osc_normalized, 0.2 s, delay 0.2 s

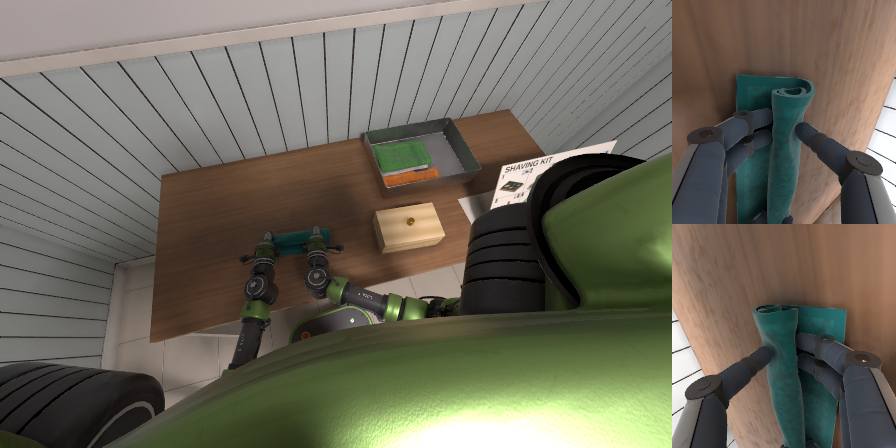R 428 -57 34, 59 -13 -80, -78 18 -60, 21, tips 0 -20 145, 12 19 146, -12 18 147. L 456 104 35, 59 -12 -80, 78 -15 61, 21, tips 0 20 146, 12 -18 147, -12 -18 147. Base. Camera 89 -19 860, 41 -13 -90, -31 -95 0

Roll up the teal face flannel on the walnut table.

[-0.024, 0.004, -0.005, 0.021, 0.097, 0.009, 0.59, 0.000, -0.008, 0.000, 0.000, 0.008, 0.000, 0.000, 0.006, 0.000, -0.024, 0.004, -0.004, 0.018, 0.087, 0.020, 0.59, 0.000, 0.006, 0.000, 0.000, -0.008, 0.000, 0.000, -0.006, 0.000, 0.000, 0.000, 0.000]
